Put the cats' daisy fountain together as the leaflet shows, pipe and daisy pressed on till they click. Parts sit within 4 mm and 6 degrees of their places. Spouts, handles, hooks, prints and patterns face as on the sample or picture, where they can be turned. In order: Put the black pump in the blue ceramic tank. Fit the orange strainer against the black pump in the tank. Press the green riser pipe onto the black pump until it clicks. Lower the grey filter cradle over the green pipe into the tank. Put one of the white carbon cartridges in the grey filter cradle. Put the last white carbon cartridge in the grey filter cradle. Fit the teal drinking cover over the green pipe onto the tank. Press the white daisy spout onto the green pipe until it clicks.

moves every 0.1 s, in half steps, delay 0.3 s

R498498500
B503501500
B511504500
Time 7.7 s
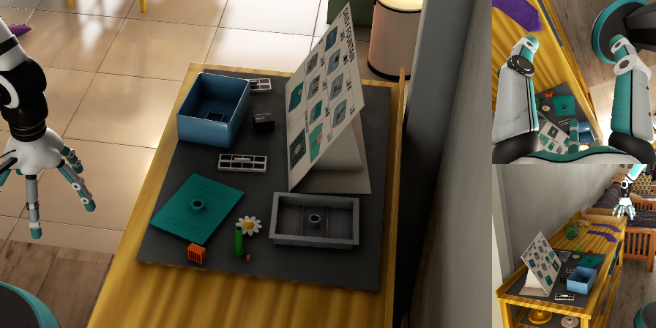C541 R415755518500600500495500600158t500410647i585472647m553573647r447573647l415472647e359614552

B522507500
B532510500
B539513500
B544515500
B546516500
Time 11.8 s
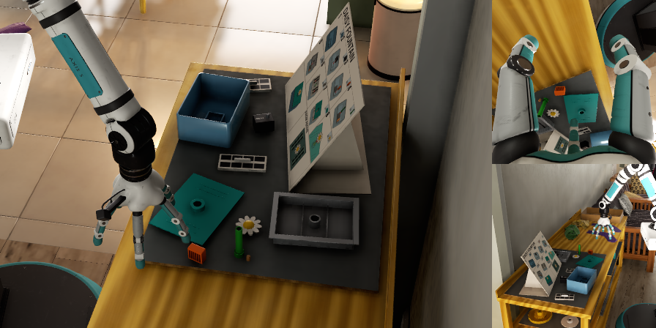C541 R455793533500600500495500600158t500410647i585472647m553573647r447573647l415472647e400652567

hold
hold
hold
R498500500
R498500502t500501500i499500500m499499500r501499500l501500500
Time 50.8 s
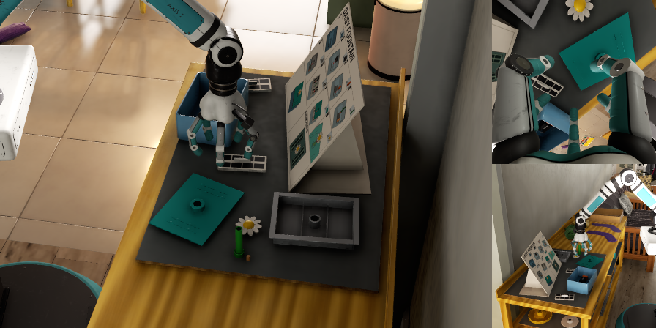C541 R492798599497599490407501536093t500441647i549484647m530541647r469542647l451484647e419667598

R518506395506516496500t500511500i488504500m493491500r507490500l511503500
R516506395506516496500t500511500i489503500m497495500r507491500l511503500
R514510403504516498500t500511500i495501500m497495500r504495500l506502500
R515512417504514498500t500511500i496501500m497496500r503496500l505502500
R512512439502512498500t500511500
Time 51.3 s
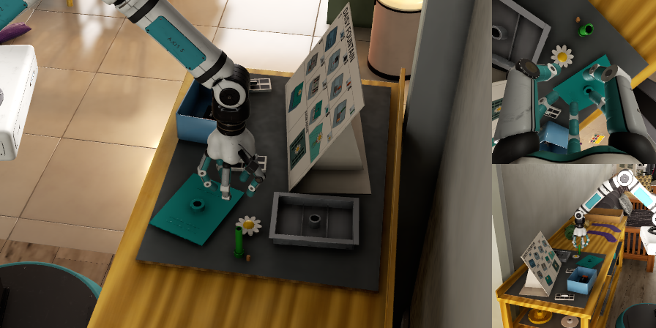C541 R498800571499600496412501547060t500455647i532490647m520527647r479528647l467489647e422670584

R506508460502508498500t500507497i488504495m492490495r508489495l512504495
R501502482t500501500i499500500m499499500r500499500l500500499
R498500494t500501500r499502500
R498498500498500500500m503504502l495498502
hold
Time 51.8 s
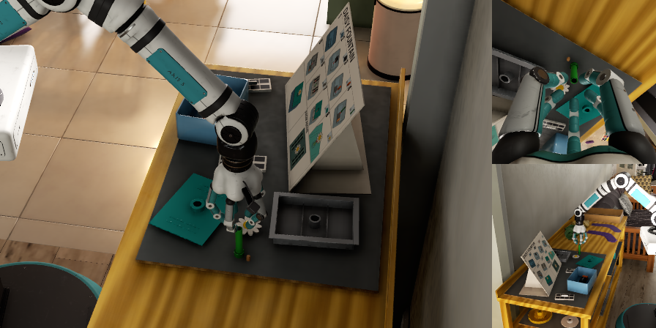C541 R502803551500600500418500558036t500472646i523492646m515520646r486520646l477493646e425676573

hold
Ri501500500
hold
R498500502
hold
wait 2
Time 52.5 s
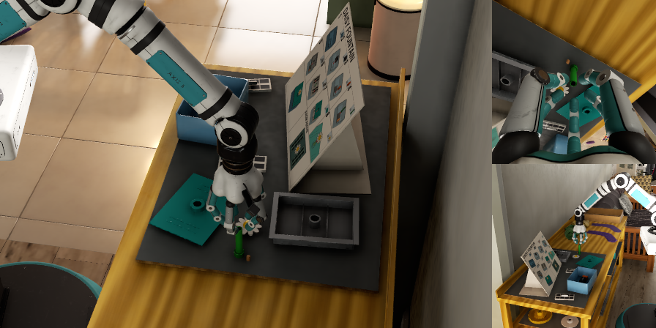C541 R502803550500600500418500558037t500473646i525492647m516522647r485522646l475492647e425676573

R498514500i498501499m499498499r500499499l501501499
R500534500t500503499i494502498m496494498r503495498l506502498
R500548500t500500501i499500500m500499500r500500501l501500500
R500552500t500501500i498501499m499498499r501499500l502501499
R498544500t500500501i503499501m502503501r499502501l497499501
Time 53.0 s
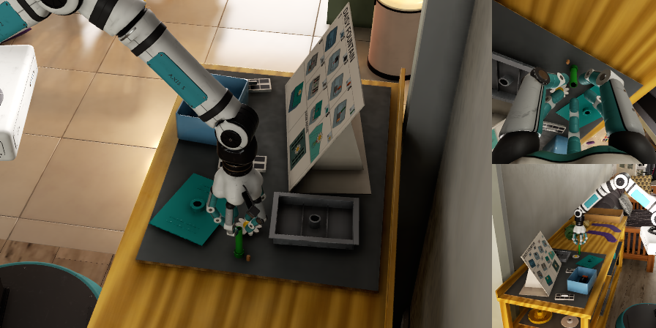C541 R501806551500600500418500558036t500473646i524492646m515521646r485521646l475492646e425677573

R498530500
R498514500
hold
hold
Rt500502500i499501500m499499500r501499500l501500500
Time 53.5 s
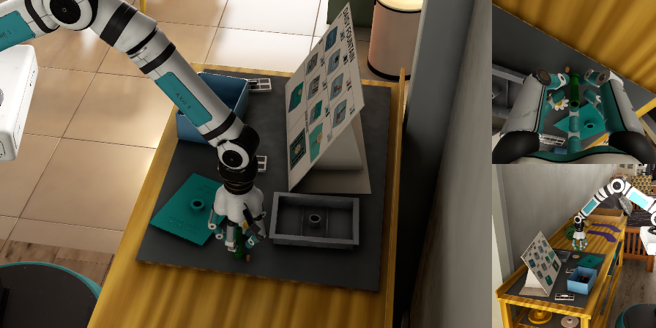C541 R502817551500600500418500558035t500474647i524492646m515520646r485521646l476492646e430684571

Rt500506500i495502500m497496500r502496500l504501500
hold
Rt500506500i495501500m497496500r503496500l504502500
Rt500506500i495501500m497496500r503496500l504502500
Rt500506500i495501500m497496500r503496500l504502500
Rt500506500i495502500m497496500r503496500l505501500
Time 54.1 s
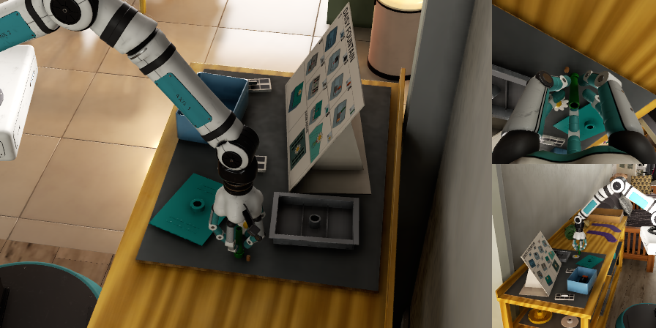C541 R502817551500600500418500558028t500479647i521493647m513518647r486518647l478493646e430684571

Rt500506500i495502500m497495500r503496500l505501500
Rt500506500i495502500m497495500r503496500l505501500
Rt500501500i494502500m499499500r503496500l505502500
Rt500500499i494502500r500500499l505502500
Ri499500499l505502500
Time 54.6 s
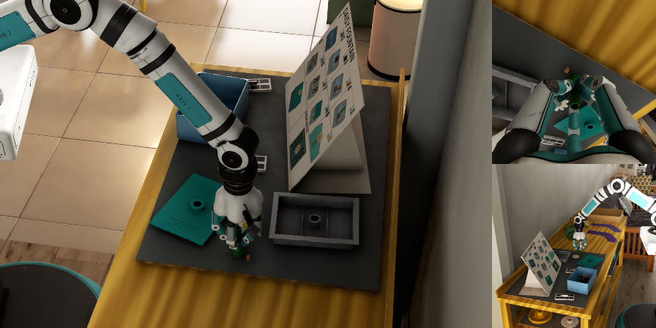C541 R502817551500600500418500558014t500488647i515495647m510513647r490513647l484495647e430684571

Rt500506497i493502496m496494496r505494496l504501497
Rt500512494i486505491m491487492r510487492l512504492
Rt500516491i478507486m487481487r514481488l519506487
Rt500517490i477508484m486480485r515480485l520507486
Rr515481485
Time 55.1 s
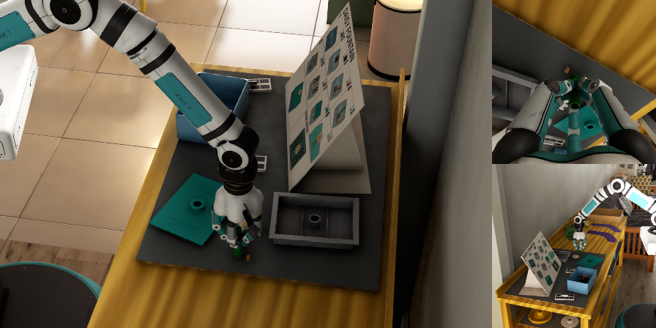C541 R502817551500600500418500558013t500488647i512496648m509513648r491513647l488496648e430684571

hold
hold
R498482500
R498462504r516482485l518506488
R495446522
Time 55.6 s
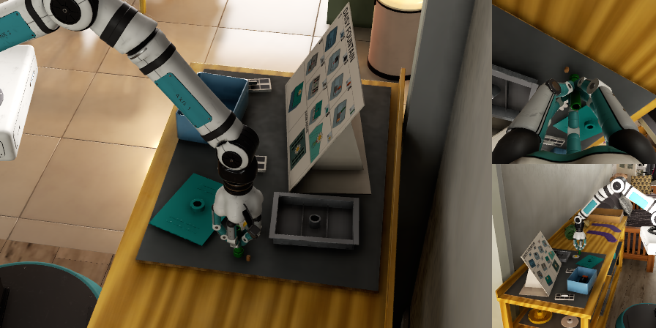C541 R502817551500600500418500558009t500490647i511496647m509512647r491511647l489497646e430684571

R490442546500502500500
R485446575
R484454595502502502500
R482464605502502502500
R482470605
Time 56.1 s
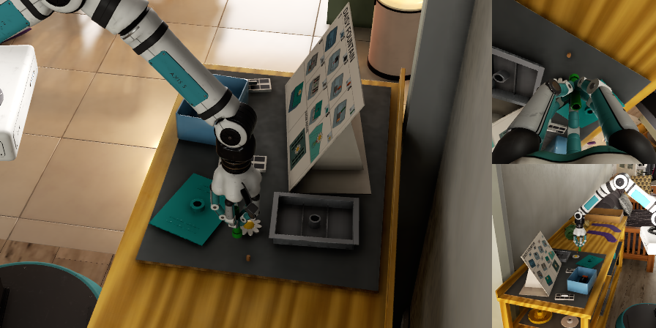C541 R501806558501600500419501559009t500490647i511496647m509512647r491511647l489497646e426677575

R482476605500502502500i478509485r516481484l517506489
R482480607
R480484609
R482484607
R482488607
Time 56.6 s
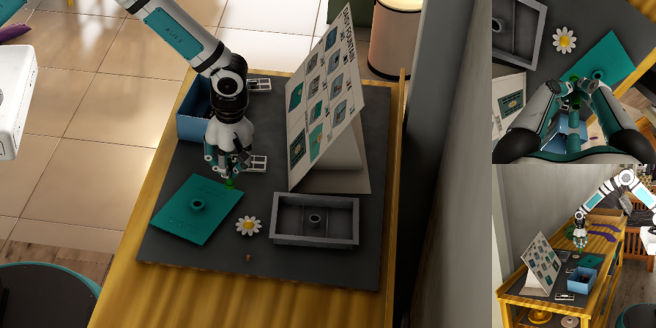C541 R496798586499600500420500560009t500490647i511496647m509512647r491511647l489497646e420668588

R482490607
R482490607502502500500
R482490607i479510484m485480484r517481483
R482490607
R482494607
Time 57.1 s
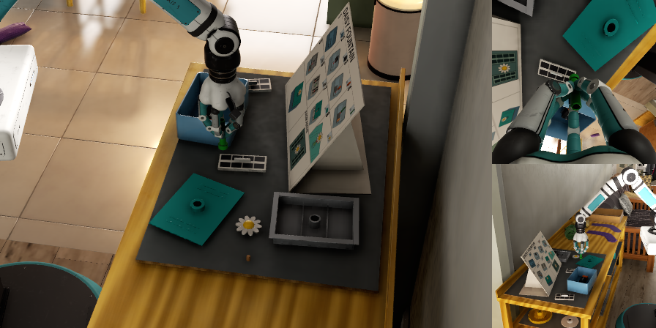C541 R491795616499600500420499560009t500490647i511496647m509512647r491511647l489497646e416665601

R482498607502502502500
R482502605i479510486r518481483l516505490
R482506599
R485506589
R489504566502502500500i478510485
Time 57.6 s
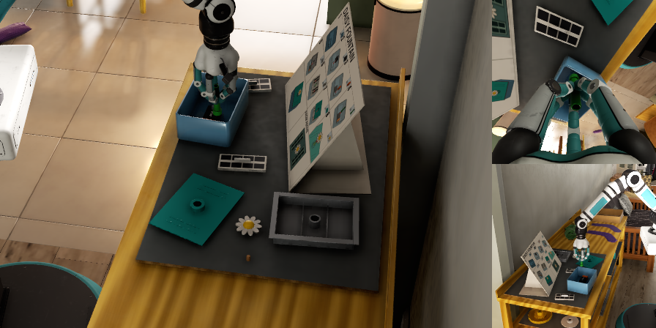C541 R487793646498600500421499561009t500490647i511496647m508512647r491511647l489497646e414667614

R492502540
R495500516
R498498504
hold
hold
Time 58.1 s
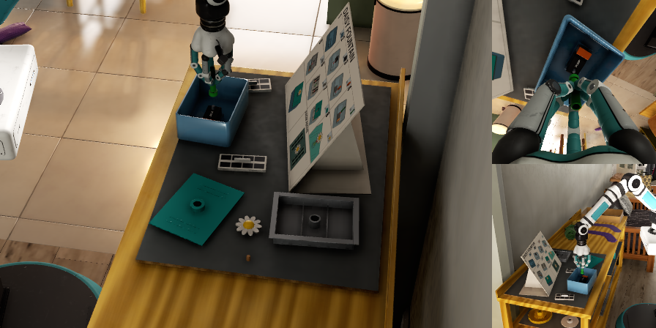C541 R484795665498600500422498562009t500490647i511496648m508512647r491511647l489497646e414671623

Ri479510485r519481482l515505491
hold
R498498496
hold
R498496496
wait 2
Ri479510484r519481481l514505491
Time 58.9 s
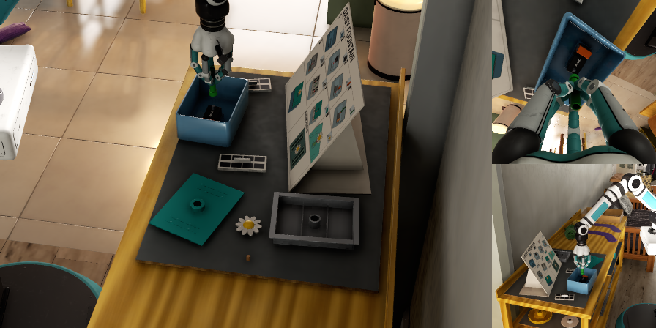C541 R484795665498600501422498562009t500490647i511496648m508512647r491511647l489497646e414671624

R500506498
R500520500
R498530500
R498536500
R498534498
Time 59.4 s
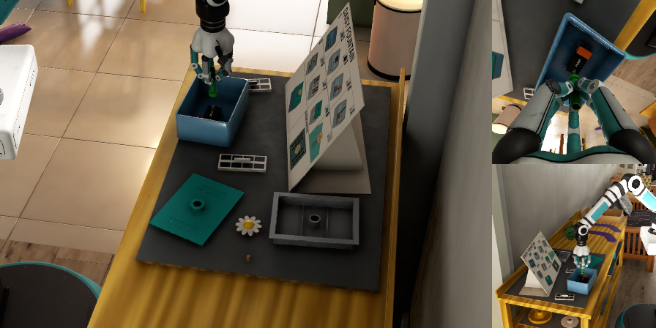C541 R484796665498600501422498562009t500490647i511496647m508512647r492511647l489497646e415671624

R498526498500500500500
R498518498t500515491m485479483l513505492
R498514498
R498510498
hold
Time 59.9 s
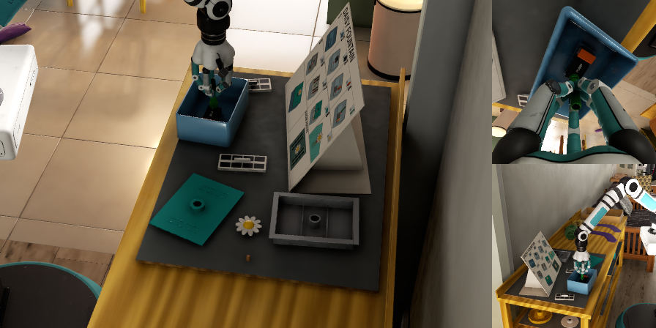C541 R484805665498600501422498562009t500490647i511496647m508512647r492511647l489497646e418676626

hold
R498504498t500518489i475512481m482476479r521478478l516506490
R498510498t500520487i473512478m481474476r523476475l519507487
R498514498r523476474
R498518498m481474477
R498522498
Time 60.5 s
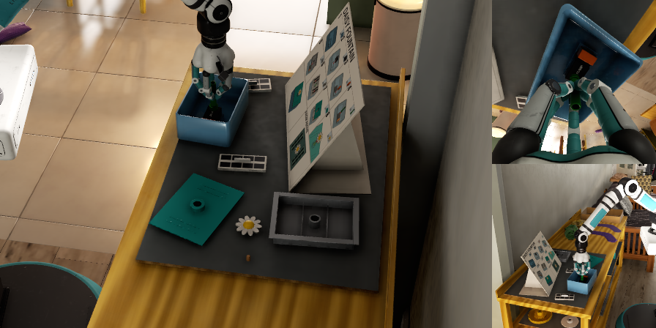C541 R484807665498600501422498562009t500490647i511496647m508512647r492511647l489497646e419677626

R498526496t500520486i472510478m482475479r518476480l525508480
hold
hold
R496516496
R496506496
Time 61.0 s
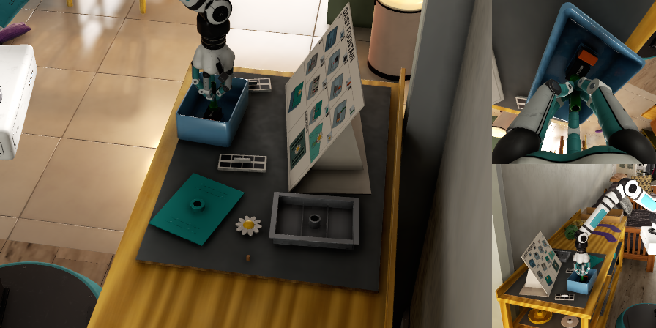C541 R484808665498600501422498562009t500491646i510496647m509512647r491510646l490497645e420678627

R498498498
R498490498
hold
R498492496
hold
R498496498
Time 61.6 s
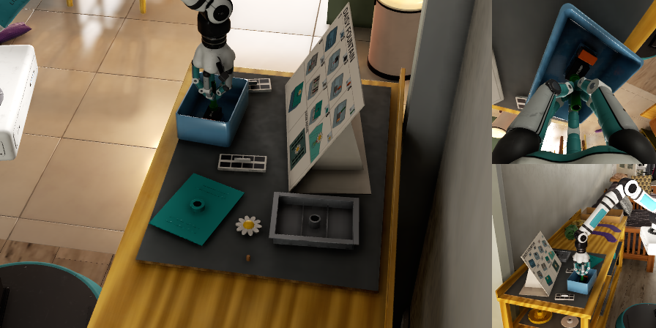C541 R484807665497600500422498562009t500491646i510496647m508512647r491511647l490497645e419677626

hold
Rt500524483i467511472m479470472r522472472l530509475
R498502498t500529477i462513463m475465462r525467463l535511466
R498506498t500522485i470510476m481473476r520474476l527509478
Rt500507497i490504495m494491495r506492495l509503495
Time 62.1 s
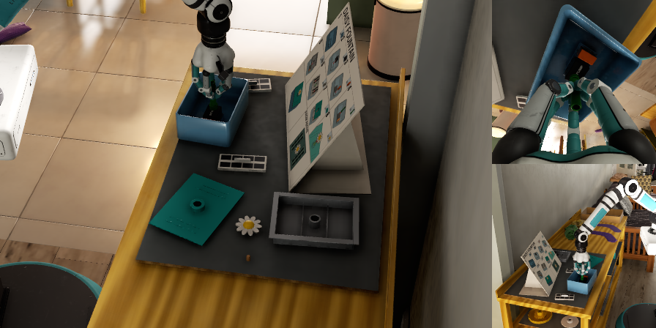C541 R484807665498600501422498562009t500491646i510496647m508512647r491511647l490497645e419677626

Rt500499500i501500500m500501500r500501500l499500500
Rm500501500
Rt500500499i500500499m500501500r500501500l500500499
Rt500500499i500500499m500500499l500500499
Rt500497499i502499499m502502499r498502499l497499499
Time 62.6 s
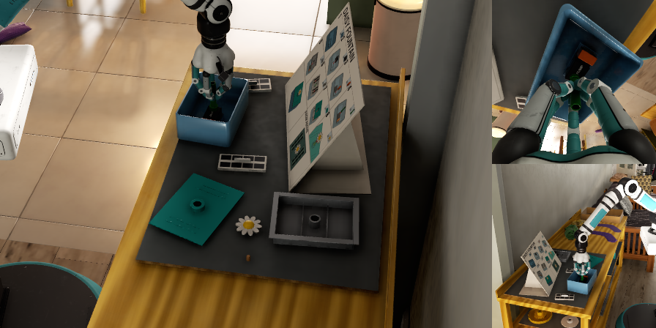C541 R484807665498600501422498562012t500489647i512495648m509513648r490512647l488496646e419677626

Rt500492499i507498499m504505499r496506499l493498500
Rt500487499i511497499m506508499r494509499l488496500
Rt500488500i510497500l490497501
Rt500494501m503503500r498504500l494498501
Ri503500501m500500501
R500496498
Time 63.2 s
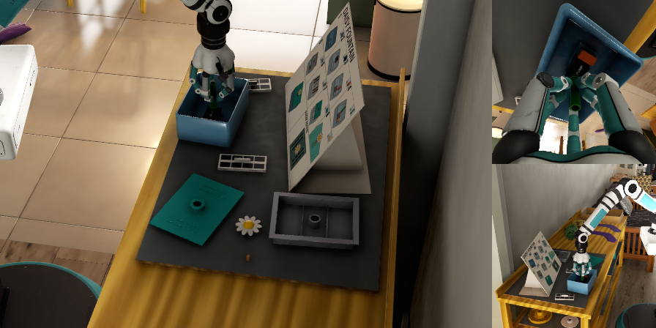C541 R484808665498600501422498562029t500479646i520493646m514519646r486518646l480493645e419677626

R500486498
R498476498
R498468498
R498462498
R498450498
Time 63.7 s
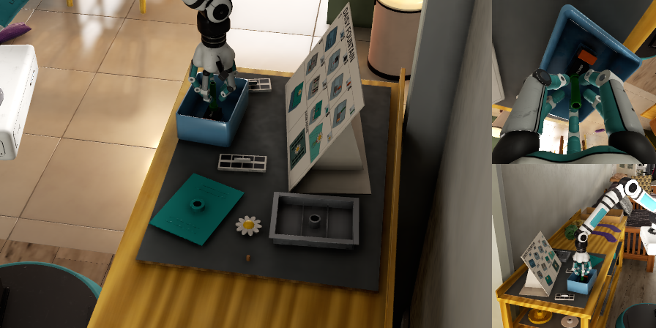C541 R484806665498600501422498562035t500475647i524492647m515520647r485521646l476492646e419677626

R498446498
R498452498
R498468498
R498484498
hold
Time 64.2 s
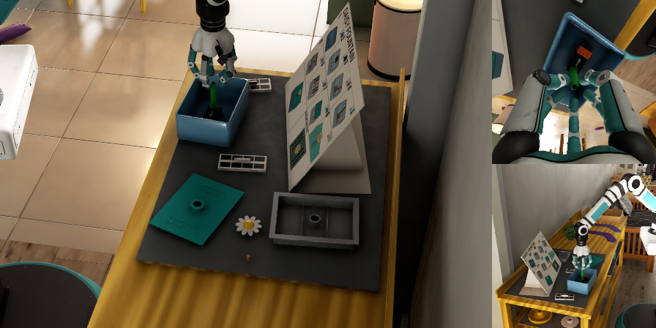C541 R484794665498600501422498562034t500475647i524492647m514520647r485521646l476492646e415671624

hold
R507496484t500498500i501499500m501502499r500501500l498499500
R519494465
R532494441500504500500
R541498422500508500500m501501500
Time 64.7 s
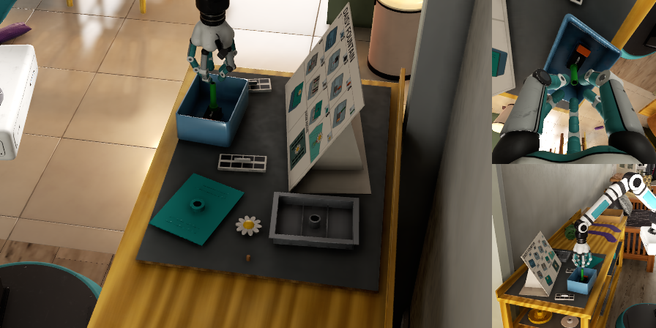C541 R484792665498600501422498562034t500475647i524492647m514520647r485521646l476492646e413670623

R549506412500510500500
R550514406500512500500
R552518404498514498500
R552518406498516498500
R550520406500518498500
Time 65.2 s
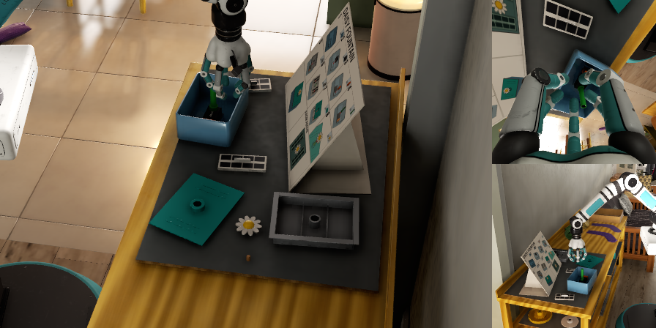C541 R495792646497600501426498567037t500473647i525492647m516522646r485522646l474491646e418671616

R552520406500520498500
R552520406498520498500
R552520406498520498500
R554518406500522498500
R554518406500522498500
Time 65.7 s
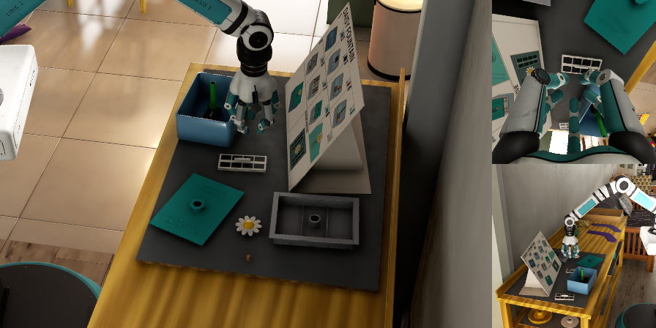C541 R510798621498600501438498578038t500473647i525492647m516522646r485522646l474491646e427677606

R552518408500520498500
R552520408498518498500
R556522408498516498500
R557524412500514498500
R557524422500514498500
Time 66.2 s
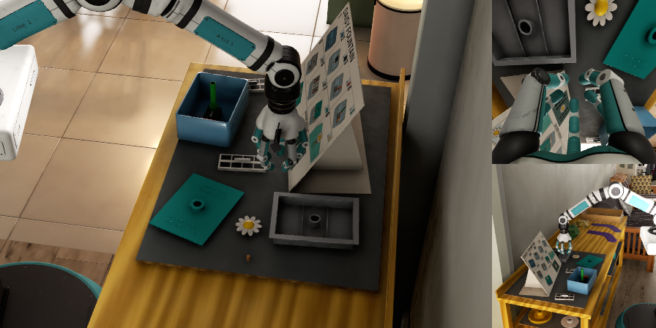C541 R525804596499600501454499589038t500473647i525492647m516522646r485522646l474491646e436688595

R553524434500514498500
R542520452500510500500
R529514471500506498500
R514504487498504498500
hold
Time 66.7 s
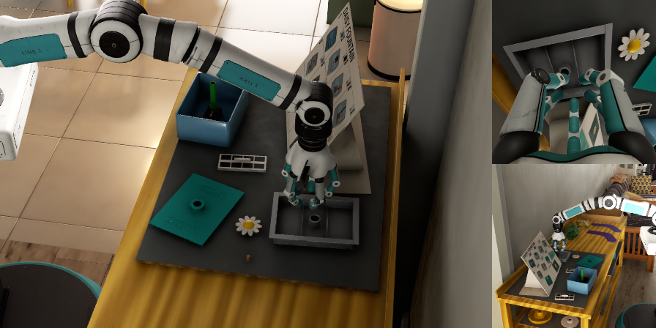C541 R541811575499600501466499594038t500473647i525492647m516522646r485522646l474491646e445710584

hold
hold
hold
hold
hold
R496500502
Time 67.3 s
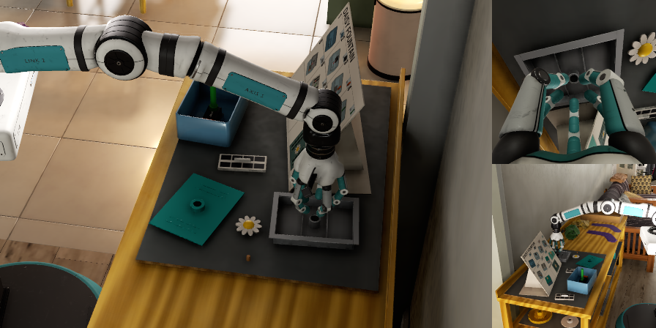C541 R544812572500600500469500595038t500473647i525492647m516522646r485522646l474491646e446719583

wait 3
R498512498
R500528498500498500500
R498544500
R498546500
R498538500
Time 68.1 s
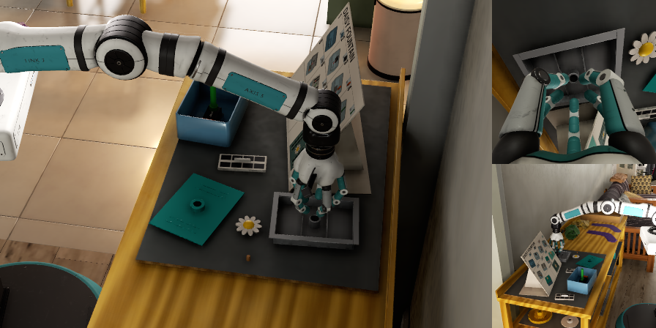C541 R543813572500600500469500595038t500473647i525492647m516522646r485522646l474491646e446720583

R498526498
hold
R496502500
Rt500502500i498501500m500499500r500499500l501501500
Rt500505500i495502500m498497500r502497500l504502500
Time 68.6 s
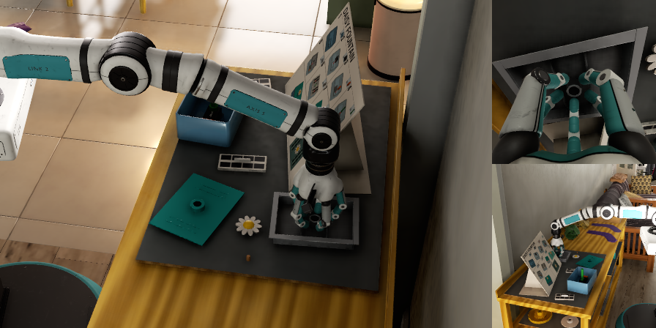C541 R544824572500600500468500595038t500473647i525492647m516522646r485522646l474491646e447729583

Rt500505500
Rt500505500i495502500m497497500r502497500l504501500
Rt500505500i495502500m497496500r502497500l504501500
Rt500505500i495502500r502497500l504501500
Rt500501500i494502499m497496500r503497500l505501500
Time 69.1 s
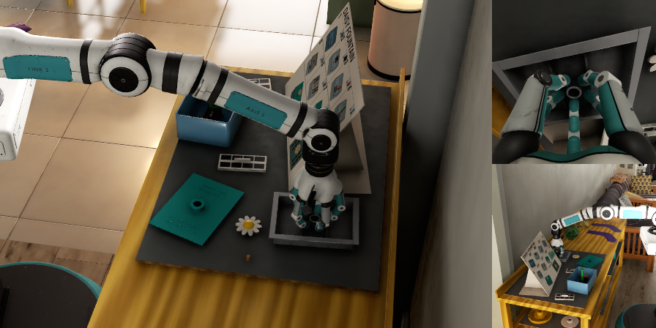C541 R544825572500600500468500595032t500477647i522493647m515520646r486520646l477493646e447729583

Rt500499500i498500499m497496500r503496500l505501500
Rt500502499i497500498m499499499r501499499l501500499
Rt500509496i489503494m495492495r505493495l509503495
Rt500513493i482506490m491487490r509487491l516505490
Rt500512494
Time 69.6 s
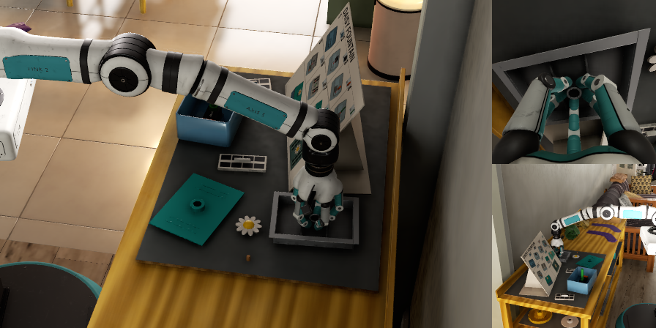C541 R544824573500600500468500595024t500480647i518495647m512516647r488516647l481494647e447729583

Rm491488492
Rr510488492
hold
hold
R498480498
R494460498
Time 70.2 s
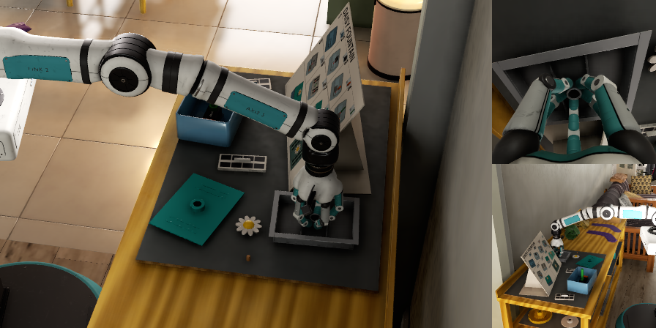C541 R544825572500600500468500595020t500483646i516495646m511515646r488515646l482494646e447729583

R480438499
R464428499t500511494i483505490m490488492r511487491l516506491
R446430500t500513493i481506488m489486490r512485489l518506489
R432440501t500514492i479506487m487485489r513484488l520507488
R422442507t500515491i478507486m487484488r514483487l521507487
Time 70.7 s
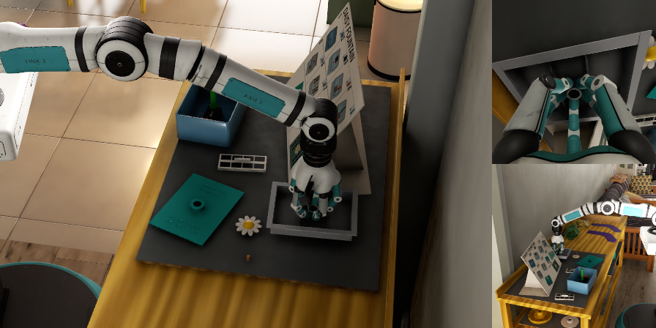C541 R541815572500600500468500595020t500483646i516495646m511515646r488516646l482494646e446720583

R413442517
R411444534500496500500l521506487
R418452553500490500500
R429462575500484502500
R443472590500478502500
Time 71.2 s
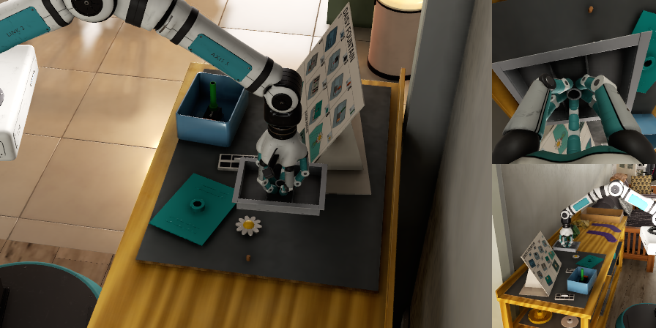C541 R521799575501600500467501595020t500484646i516496646m511515646r488516646l482495646e435688584

R454480598500472502500
R460486602500470502500
R464488603500466502500
R466490605502460500500
R466490603502452500500
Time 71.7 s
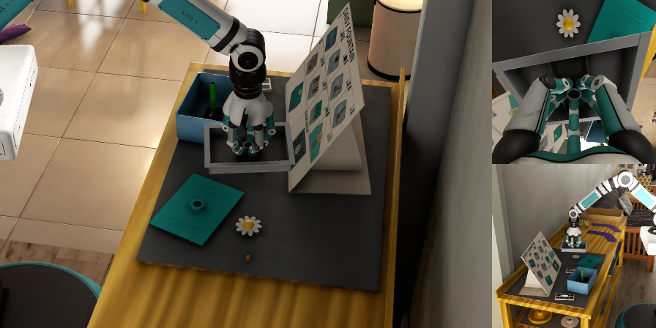C541 R505791598501600499449501586020t500484646i516496646m511515646r488516646l482495646e422670594

R466488603500444502500
R464490603500436502500m486485488r515483487
R464494603502432500500
R464498603502434500500
R466500603500440500500
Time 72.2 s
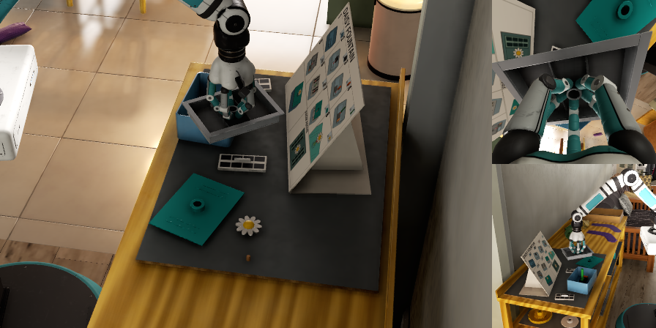C541 R496789627500600499417501556020t500484646i516496646m510515646r488516646l482495646e416666606

R468504599500446500500
R468506591500450500500
R473504575500458502500
R482500553502470500500
R489500528502482500500
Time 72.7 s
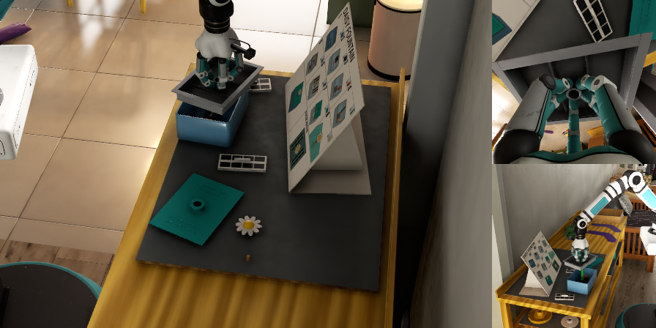C541 R487790655501600499400501501020t500484646i516496646m510516646r488516646l482495646e413667618

hold
R498498500
hold
hold
hold
